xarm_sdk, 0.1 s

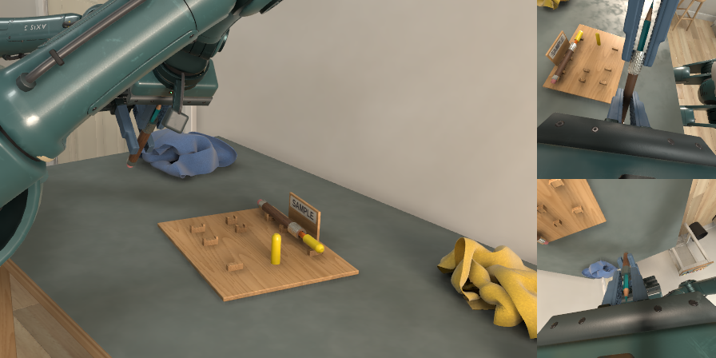R 380 130 963, 1 71 -70, -99 10 9, 16. L 380 178 914, -1 -70 -71, -100 2 0, 13. Base. Camera 3 -805 1226, 49 81 -33, 86 -51 3
right.set_servo_cartesian([379.6, 130.4, 962.6, 172.7, 45.1, -100.7])
right.set_gripper_position(126)
left.set_servo_cartesian([380.4, 178.2, 913.7, -179.8, -44.7, -91.0])
left.set_gripper_position(99)
base.move(0.0, 0.0, 0.0)

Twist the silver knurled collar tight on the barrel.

right.set_servo_cartesian([378.6, 130.2, 962.8, 148.1, 33.7, -138.3])
right.set_gripper_position(81)
left.set_servo_cartesian([381.3, 178.8, 914.7, -179.9, -45.0, -90.7])
left.set_gripper_position(0)
base.move(-0.2, -0.2, 0.0)
